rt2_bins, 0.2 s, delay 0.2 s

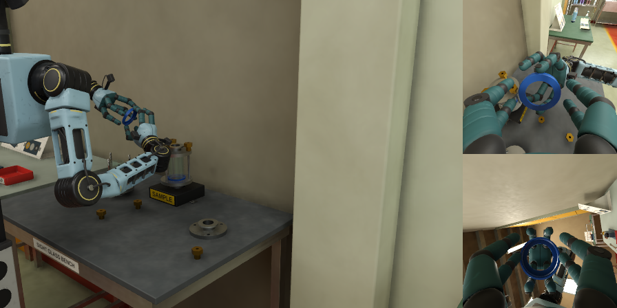R 419 -155 320, 45 79 41, -8 49 -87, 59, tips 19 -38 131, 19 37 131, -19 39 132, -19 -39 131. L 404 -131 335, 13 -86 -50, -99 -16 0, 78, tips 18 47 131, 19 -47 131, -19 -47 131, -19 47 131. Base. Camera -738 -1191 617, 84 48 -27, 50 -87 0

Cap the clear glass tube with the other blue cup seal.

0 128 128 128 128 128 128 121 128 128 128 128 128 128 128 127 127 128 128 128 128 128 128 128 128 128 76 128 128 128 128 128 128 128 128 128 128 128 128 128 128 128
